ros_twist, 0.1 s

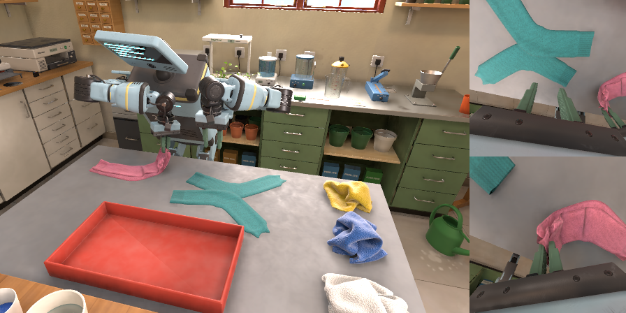R 368 81 879, 9 -8 -99, 68 -72 12, 7. L 452 319 979, 0 0 -100, 0 -100 0, 41. Base. Camera 1354 598 1476, -85 -18 -50, -22 97 2

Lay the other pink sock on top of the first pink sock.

right_twist: {linear: {x: 0.071, y: -0.085, z: 0.075}, angular: {x: 0.14, y: 0.09, z: -0.38}}
right_gripper: {position: 0.007}
left_twist: {linear: {x: 0.000, y: 0.000, z: 0.000}, angular: {x: 0.00, y: 0.00, z: 0.00}}
left_gripper: {position: 0.041}
cmd_vel: {linear: {x: 0.000, y: 0.000}, angular: {z: 0.00}}
